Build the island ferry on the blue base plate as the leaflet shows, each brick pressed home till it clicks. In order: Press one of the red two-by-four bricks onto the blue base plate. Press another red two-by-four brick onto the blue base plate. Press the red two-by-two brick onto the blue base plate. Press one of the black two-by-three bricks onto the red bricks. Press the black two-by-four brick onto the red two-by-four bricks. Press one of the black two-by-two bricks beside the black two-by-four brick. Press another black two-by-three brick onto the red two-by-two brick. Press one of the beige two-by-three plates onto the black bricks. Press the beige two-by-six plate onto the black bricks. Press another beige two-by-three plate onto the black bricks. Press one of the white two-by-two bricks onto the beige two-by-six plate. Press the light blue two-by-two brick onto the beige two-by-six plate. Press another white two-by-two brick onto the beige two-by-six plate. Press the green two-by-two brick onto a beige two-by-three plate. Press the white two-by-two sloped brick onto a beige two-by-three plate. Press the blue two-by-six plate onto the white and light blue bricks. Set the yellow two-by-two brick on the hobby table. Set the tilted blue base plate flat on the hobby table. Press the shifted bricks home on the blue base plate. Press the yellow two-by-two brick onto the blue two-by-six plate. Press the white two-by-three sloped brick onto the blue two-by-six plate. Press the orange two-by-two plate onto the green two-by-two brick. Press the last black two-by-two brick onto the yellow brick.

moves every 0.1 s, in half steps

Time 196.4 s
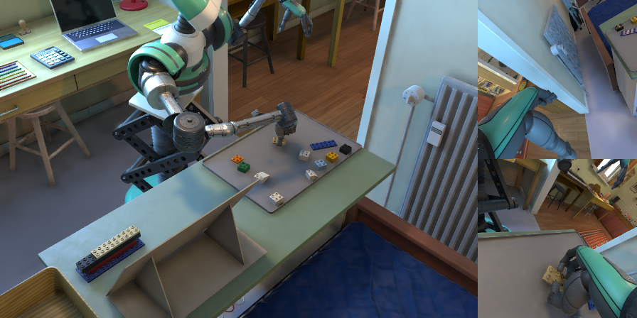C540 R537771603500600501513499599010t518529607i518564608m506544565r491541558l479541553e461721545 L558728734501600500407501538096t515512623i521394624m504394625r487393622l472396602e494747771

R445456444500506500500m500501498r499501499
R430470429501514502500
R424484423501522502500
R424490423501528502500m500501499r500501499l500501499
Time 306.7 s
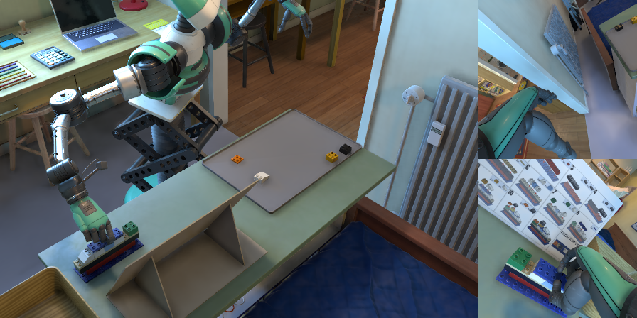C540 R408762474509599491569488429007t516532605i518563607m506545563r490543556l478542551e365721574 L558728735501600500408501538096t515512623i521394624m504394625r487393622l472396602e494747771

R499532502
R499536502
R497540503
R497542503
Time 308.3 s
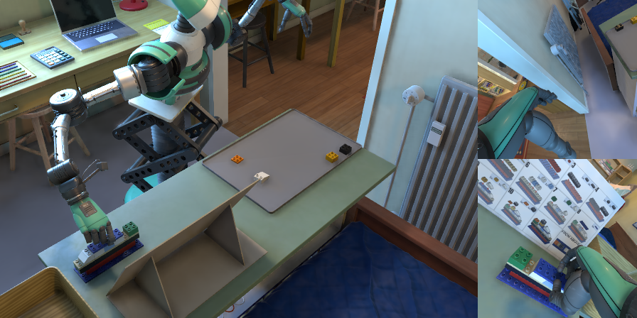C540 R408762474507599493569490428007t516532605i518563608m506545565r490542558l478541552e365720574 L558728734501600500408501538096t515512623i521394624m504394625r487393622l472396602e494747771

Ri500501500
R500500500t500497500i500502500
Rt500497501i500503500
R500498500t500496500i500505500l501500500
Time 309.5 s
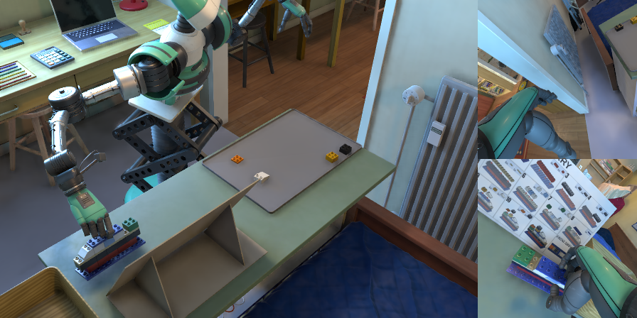C540 R408754474507600493569490429019t517523606i517572608m506543574r490540566l479538558e365717573 L558728734501600500408501538096t515512623i521394624m504394625r487393622l472396602e494747771

Ri500498499l500500501
hold
Rt500499503i500501504m500500503
Rt501492511i499511513m499503518
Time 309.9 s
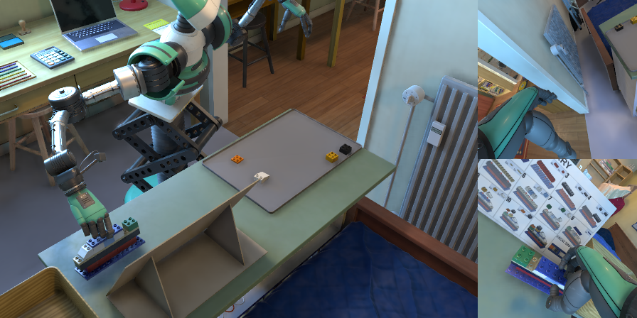C540 R408754474507600493569490429020t517523608i516572610m506543576r490540566l479538559e365717573 L558728734501600500408501538096t515512623i521394624m504394625r487393622l472396602e494747771

Rt502479517i503524517m498519539
Rt499469513i504530511m500552546l500501501
Rt498474506i507523503m501555533
Rt498484500i505508500m502542513
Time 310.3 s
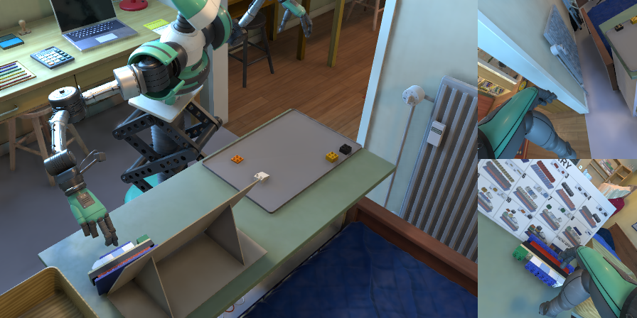C540 R408754474507600493569490429091t517492624i521604624m506593626r490540566l478539560e365717573 L558728734501600500408501538096t515512623i521394624m504394625r487393622l472396602e494747771

Rt498493499i504504500m501521501
hold
hold
hold
hold
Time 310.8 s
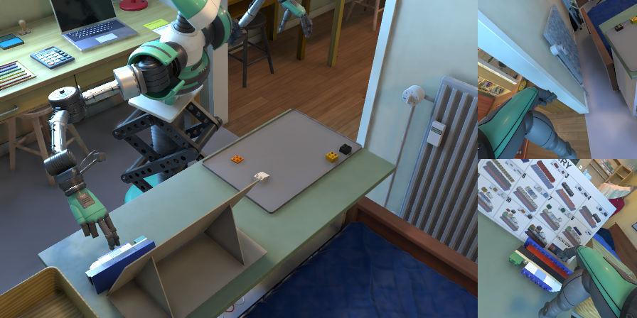C540 R408754474507600493569490429096t515488623i524606624m506606626r490540566l478539560e365717573 L558728734501600500408501538096t515512623i521394624m504394625r487393622l472396602e494747771

R510490505t500508501i500493501m500497499 L500500500
R521480514t500514501i500487501m500491499
R544484528t500516501i500485501m500489500
R565494543t500513500i500488500m500487500
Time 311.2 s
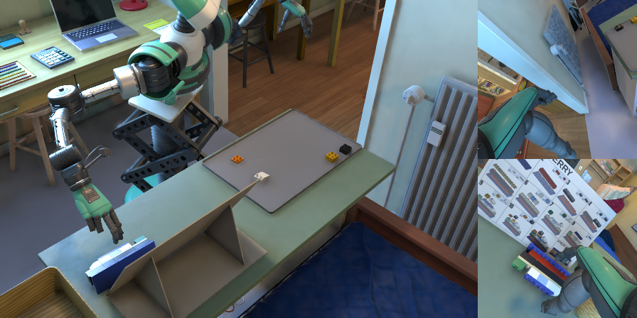C540 R413751477507600493569490429081t515500624i524594625m506598625r490540566l478539560e364716575 L558728734501600500408501538096t515512623i521394624m504394625r487393622l472396602e494747771

R581500553500496500500t500513500i500488500m500487500
R589504559500490500500t500514500i500488500m500488500
R593506559502484499500t500508500i500488500m500488500e501498498
R593508559502478501500t500505500i500495500m500488500e507502488
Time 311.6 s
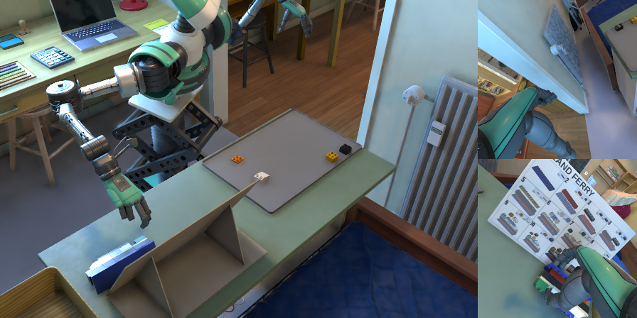C540 R432752489507600493574491433051t515515624i524579625m506583625r490540566l478539560e363714576 L558728734501600500408501538096t515512623i521394624m504394625r487393622l472396602e494747771

R593508557502474501500t500503500i500496500m500495500e511502480
R591506558502472499500m500496500
R591506558502470499500t500499500i500499500m500499500
R592508560502468501500t500504500i499497500m500496500r500500499l501500499
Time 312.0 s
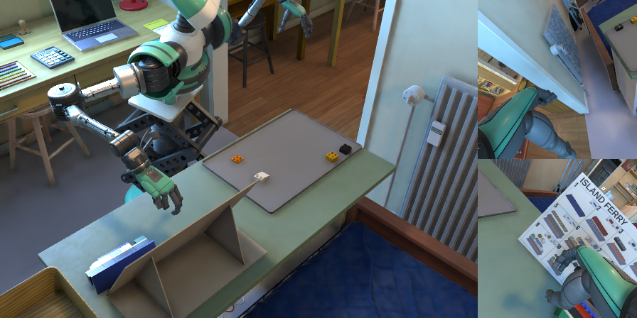C540 R451754502507600496586492450043t515517624i524576625m506576625r490540566l478539560e366713572 L558728734501600500408501538096t515512623i521394624m504394625r487393622l472396602e494747771

R593508559502468501500t500501500i500499500m500499500r500501500l501500500
R593506557501470502500t500504500i500498500m500499500l500500499e531498457
R591506558501470502500t500499500i500501500r500500501l500499500e540504452
R591506558501470502500t500499500
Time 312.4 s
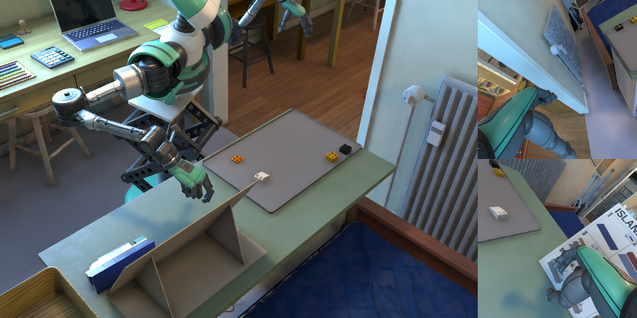C540 R472755515505600498595494471039t515520624i524574625m506574625r490541566l479539559e373713562 L558728734501600500408501538096t515512623i521394624m504394625r487393622l472396602e494747771

R593508559502470499500t500499500
R593508559502470499500
R591506558501470502500l500501500
R591506558501470502500
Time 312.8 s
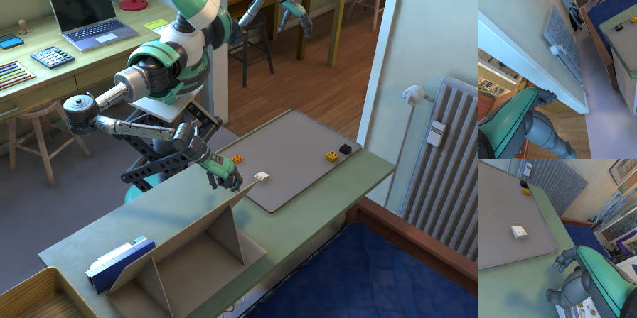C540 R492757527504600500600496493041t515519624i523575625m506574625r490540567l479539559e385711551 L558728734501600500408501538096t515512623i521394624m504394625r487393622l472396602e494747771

R593506559500470500500
R593506559500470500500
R591506558500470500500
R591508558500470500500
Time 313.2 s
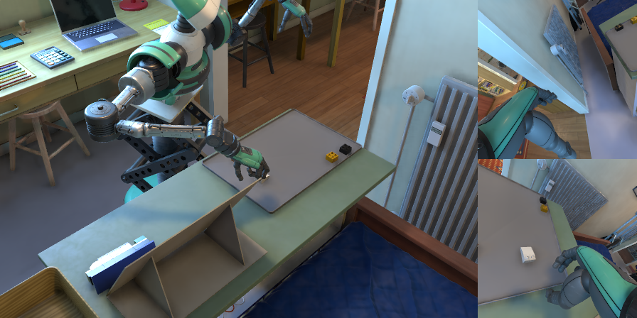C540 R512758540503600501599497516041t515519624i523575625m506574625r490540567l479539559e403710541 L558728734501600500408501538096t515512623i521394624m504394625r487393622l472396602e494747771

R591508558498470501500
R592506560499470502500e603494481
R592506560501470502500e608492490
R593506557500470500500e606494499
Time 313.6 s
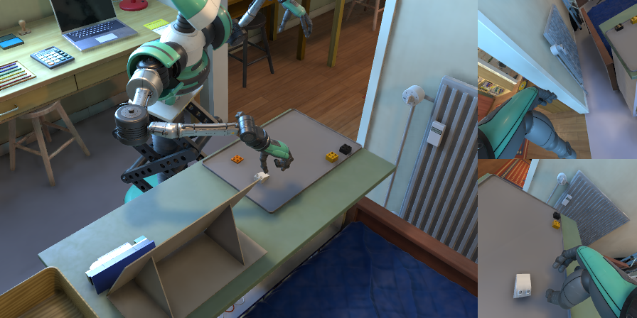C540 R532760553501600501592499538041t515519624i523575625m506574625r490540567l479539559e426709537 L558728734501600500408501538096t515512623i521394624m504394625r487393622l472396602e494747771

R591508558498470501500
R592508560498472501500
R593506559500474500500
R592506560500476500500
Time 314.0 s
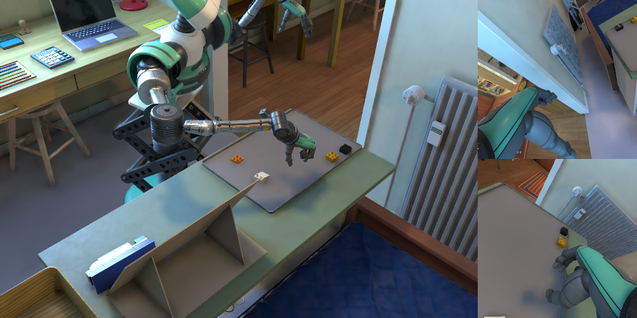C540 R552761565499600500582500557041t515519624i523575625m506574625r490540567l479539559e451710540 L558728734501600500408501538096t515512623i521394624m504394625r487393622l472396602e494747771

R592506560499482498500e604504546
R591506558499488498500e598502554
R585504553e587504557
R576506550499498498500e576506558
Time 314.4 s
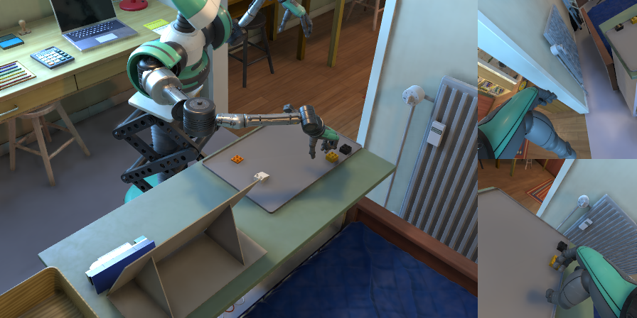C540 R571763578499600500576500565041t515519624i523575625m506574625r490540567l479539559e472711552 L558728734501600500408501538096t515512623i521394624m504394625r487393622l472396602e494747771

R564504539
R551504530
R536502522
R523500514
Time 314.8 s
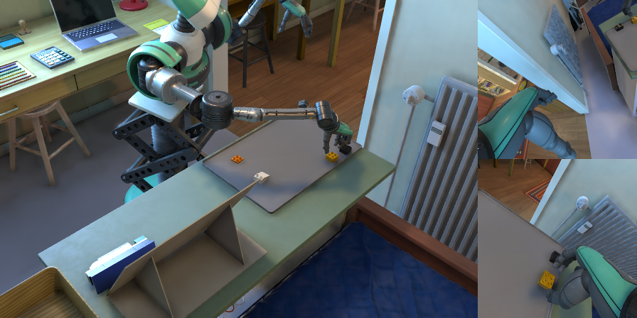C540 R583764585499600500576500565041t515519624i523575625m506574625r490540567l479539559e484712562 L558728734501600500408501538096t515512623i521394624m504394625r487393622l472396602e494747771

R510500505
hold
hold
R500498500
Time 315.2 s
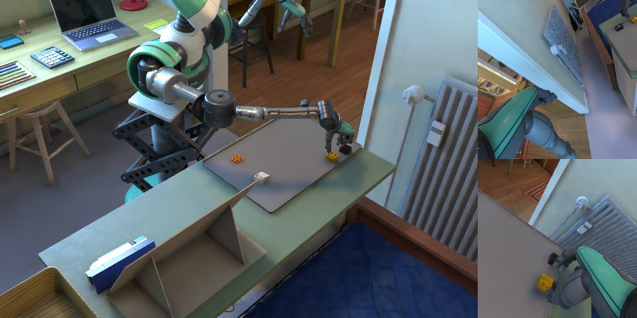C540 R584764586500600500576500565041t515519624i523575625m506574625r490540567l479539559e485712564 L558728734501600500408501538096t515512623i521394624m504394625r487393622l472396602e494747771

R500500500e500508492 Le511506503
R500512500
R498528499
R498528499
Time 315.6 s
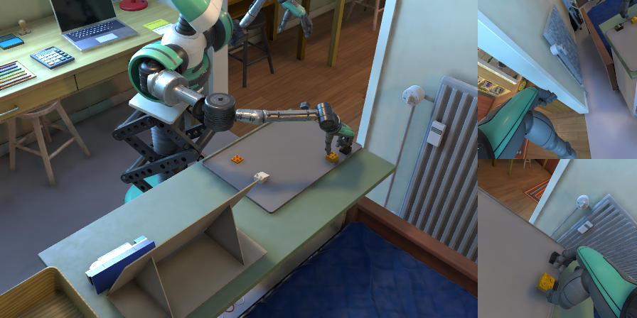C540 R585767586500600500576500565041t515519624i523575625m506574625r490540567l479539559e485715563 L558728734501600500408501538096t515512623i521394624m504394625r487393622l472396602e495748771

R494536500
R496528501
R501520502t500503500i500497500m500498500
R500510500t500505500i500495500m500495500
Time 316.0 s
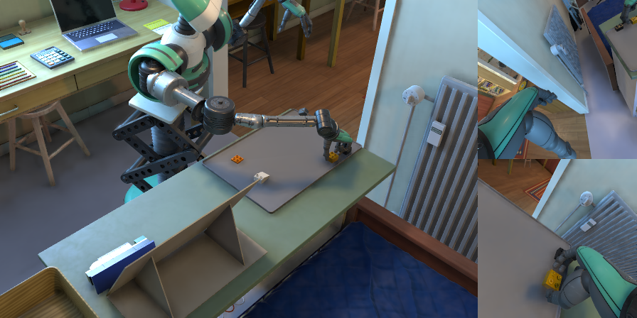C540 R584773586500600500576500565040t515519624i523575625m506574625r490540567l479539559e485718563 L558728734501600500408501538096t515512623i521394624m504394625r487393622l472396602e495748771

R500504500i500495500
Rt500504500i500495500m500495500
Rt500504500i500495500m500495500
Rt500504500i500495500m500495500
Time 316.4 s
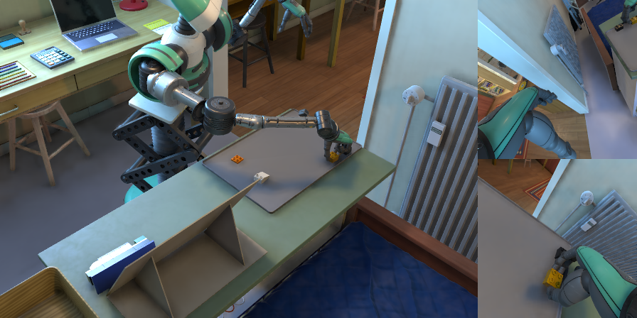C540 R584774586500600500576500565030t515524624i524568626m506568625r490540567l479539559e485718563 L558728734501600500408501538096t515512623i521394624m504394625r487393622l472396602e495748771

Rt500501500i500499500m501500500
Rt501513497i499495498m500495498r500500498l500500499
Rt502526491i499489496m499490495r500500497l500500497
R498498501t503534487i498484495m499485493l501500497
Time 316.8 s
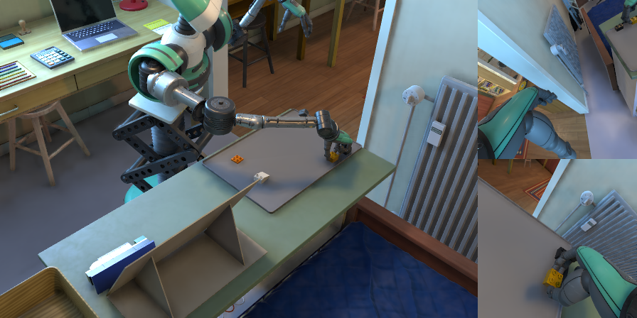C540 R584774586500600500576500565027t515526624i523567625m506567625r490540565l478539558e485718563 L558728734501600500408501538096t515512623i521394624m504394625r487393622l472396602e495748771

R498482501t503532488i498484495m499485494r500500497
R497462497i498482495m500484494r500500497l501501498
R479448487l501501498
R458444473r500500497l500500498
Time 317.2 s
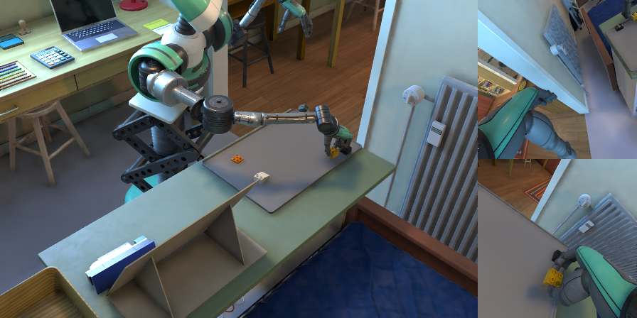C540 R582767585500600500576500565026t515526624i524567625m507567625r490540562l479540555e483715560 L558728734501600500408501538096t515512623i521394624m504394625r487393622l472396602e495748771

R434454455500504500500r500500497l500500498e435468438
R417466446500510500500
R407478441501516502500t504532487r500501497l500501498
R407486441501520502500
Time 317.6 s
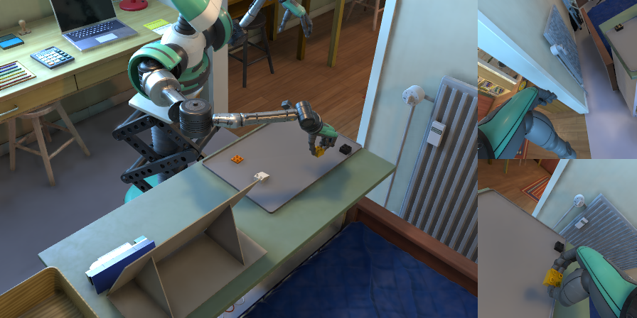C540 R566759575501600500580500560025t515526624i524566625m507567625r490540559l479540553e465710546 L558728734501600500408501538096t515512623i521394624m504394625r487393622l472396602e495748771

R407490441501526502500
R405492441501530502500t504532488i497483494r500501499l500501499
R406490439500530500500e389490471
R406490439500530500500
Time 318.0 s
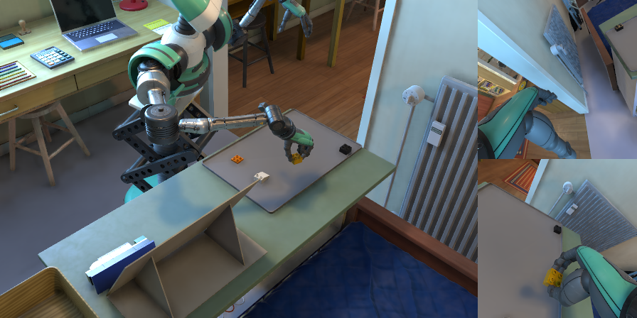C540 R546757562501600500591499542025t515526624i524567625m507567625r490541557l478542552e441708538 L558728734501600500408501538096t515512623i521394624m504394625r487393622l472396602e495748771

R407490441501530502500m498484493r499501499l500500499
R407490441501530502500
R406490439501530502500
R406490439501530502500
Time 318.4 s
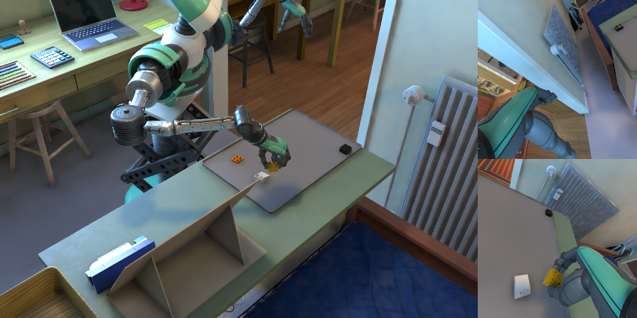C540 R525755549501600500598499521025t515526624i523567625m506567625r490542556l478542551e418710537 L558728734501600500408501538096t515512623i521394624m504394625r487393622l472396602e495748771

R407490441499530502500
R407490441499530502500
R408490440500530500500
R408492440500530500500
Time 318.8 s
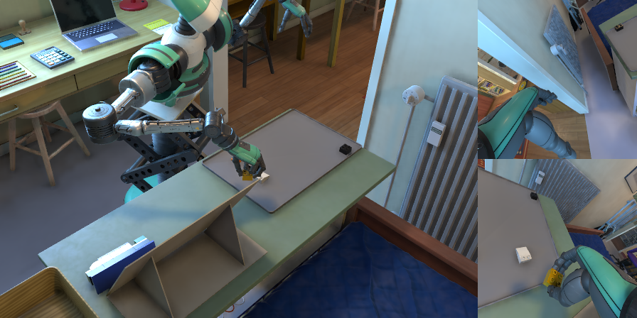C540 R505753536501600500600499498025t515526624i523567625m506567625r490542556l478542551e397712543 L558728734501600500408501538096t515512623i521394624m504394625r487393622l472396602e495748771

R407490441501530502500e425518542
R407490441501530502500
R408490440501530502500
R407492441499530502500
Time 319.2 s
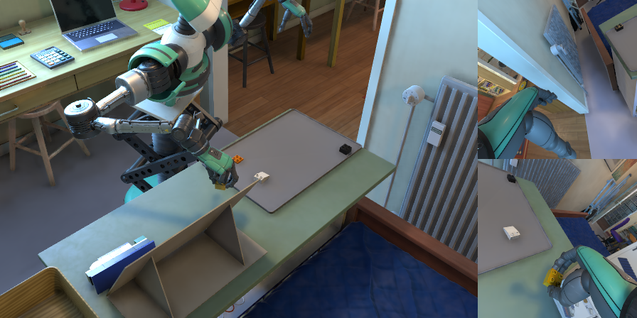C540 R485751523501600500597499475025t515526624i523567625m506567625r490542556l478542551e382716553 L558728734501600500408501538096t515512623i521394624m504394625r487393622l472396602e495748771

R408490440498530501500e453516546
R408490440500530500500
R408490440501530502500
R407490441501530502500
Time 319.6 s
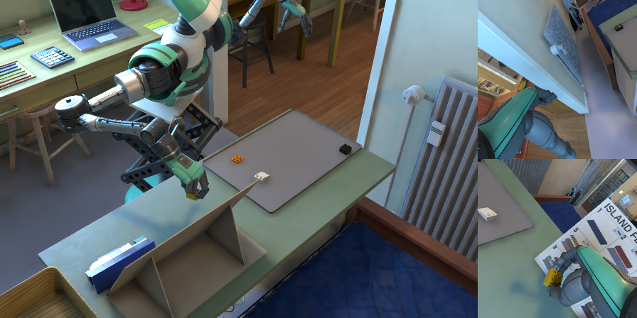C540 R465750510500600500589500454025t515526624i523567625m506567625r490542556l478542551e372718563 L558728734501600500408501538096t515512623i521394624m504394625r487393622l472396602e495748771

R407490441498530501500e475510535
R407492441498530501500
R408490440499528502500
R408490440501524502500
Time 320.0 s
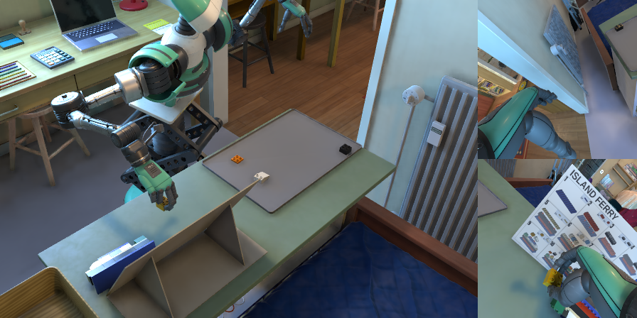C540 R444748498500600499577500436025t515526624i523567625m506567625r490542556l478542551e367719570 L558728734501600500408501538096t515512623i521394624m504394625r487393622l472396602e495748771

R407492441500518500500
R409494442498512501500e497506505
R414498445498508501500e500506500
R422502451e504502493
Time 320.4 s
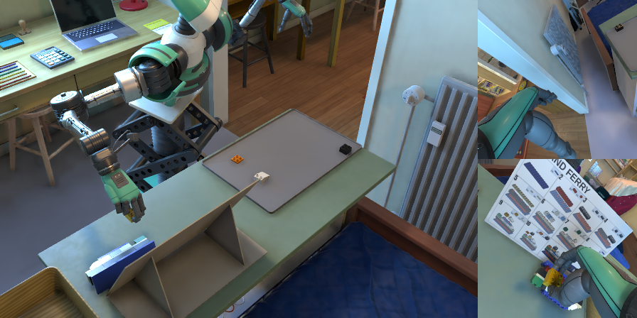C540 R425746485501600499570499428025t515526624i523567625m506567625r490542556l478542551e366720572 L558728734501600500407501538096t515512623i521394624m504394625r487393622l472396602e495748771

R438514462e505506494
R458524473
R481524485
R494520495
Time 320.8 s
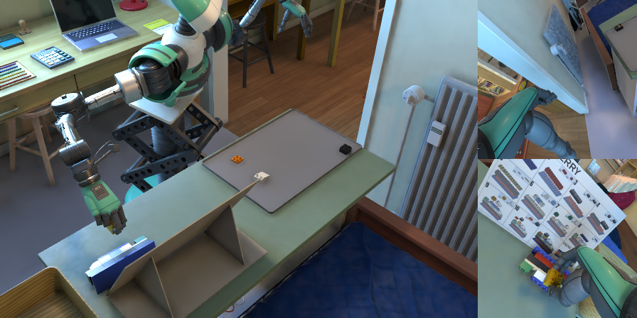C540 R415751479500600499569499428025t515526624i523567625m506567625r490542556l478542551e367721571 L558728734501600500408501538096t515512623i521394624m504394625r487393622l472396602e495748771

R498512501
hold
hold
hold
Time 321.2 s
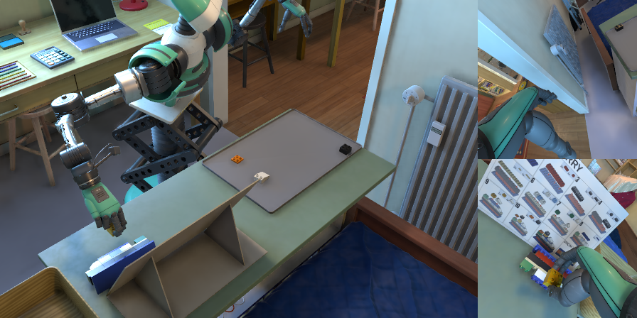C540 R415752479500600499569499428025t515526624i523567625m506567625r490542556l478542551e367721571 L558728734501600500408501538096t515512623i521394624m504394625r487393622l472396602e495748771

R512500511
R526500523
R543500537
R556500548
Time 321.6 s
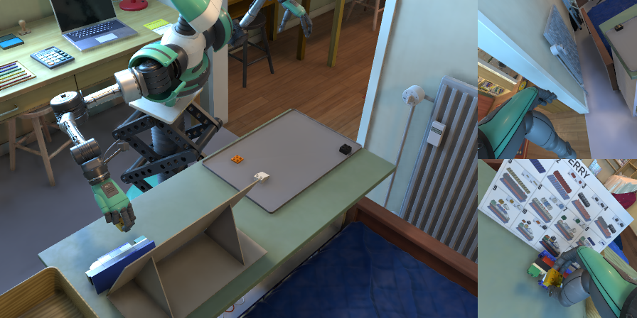C540 R422752485500600499569499428025t515526624i523567625m506567625r490542556l478542551e366721573 L558728734501600500408501538096t515512623i521394624m504394625r487393622l472396602e495748771

R566500557e492502515
R572500566502500499500e495500510
R577498568e497498505
R577502566
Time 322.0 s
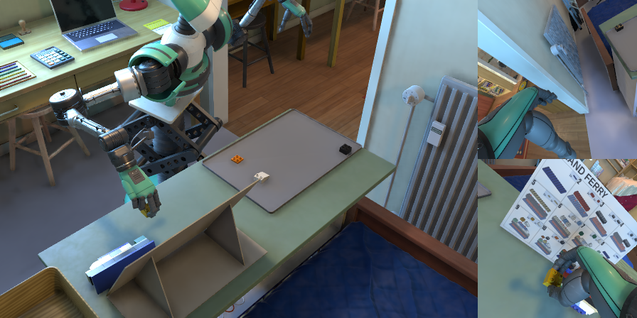C540 R438752499500600499569500428025t515526624i523567625m506567625r490542556l478542551e364721576 L558728734501600500407501538096t515512623i521394624m504394625r487393622l472396602e495748771

R569520561
R558540551
R535560531e502502499
R512570511e502510501
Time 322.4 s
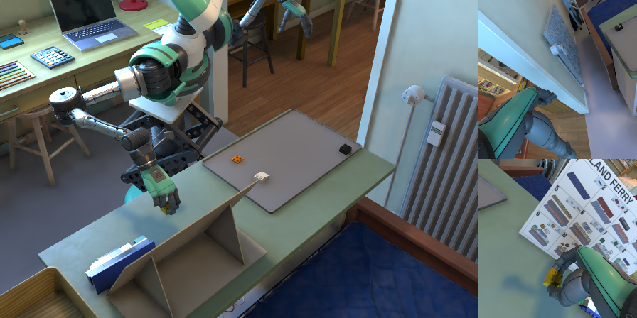C540 R448762508500600500569500428025t515526624i523567625m506567625r490542556l478542551e364720576 L558728734501600500408501538096t515512623i521394624m504394625r487393622l472396602e495748771

R501564502502500499500e501508502
R498552501e501508502
R500536500
R500524500
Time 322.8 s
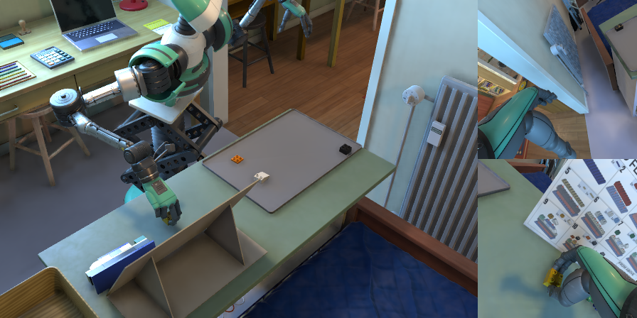C540 R448773508500600500569500428025t515526624i523567625m506567625r490542556l478542551e364722576 L558728734501600500408501538096t515512623i521394624m504394625r487393622l472396602e495748771

R500512500
hold
hold
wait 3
R500502500
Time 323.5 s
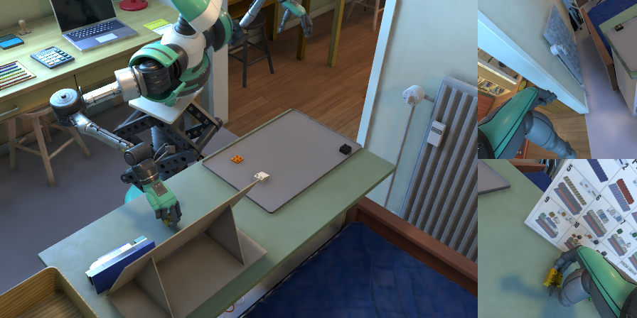C540 R448774508500600500569500428025t515526624i523567625m506567625r490542556l478542551e364722576 L558728734501600500408501538096t515512623i521394624m504394625r487393622l472396602e495748771

R500506500
R500510500
R500510500
R500508500
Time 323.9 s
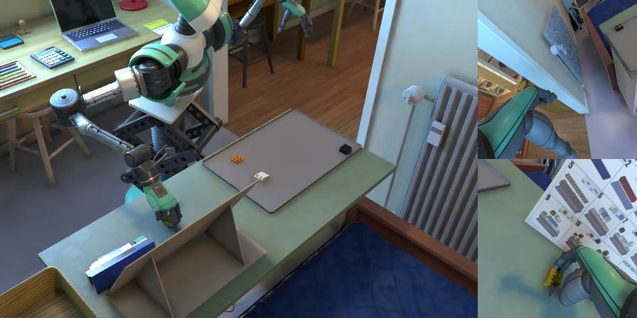C540 R448775508500600500569500428025t515526624i523566625m506567625r490542556l478542551e364722576 L558728734501600500408501538096t515512623i521394624m504394625r487393622l472396602e495748771

R500500500
hold
hold
hold
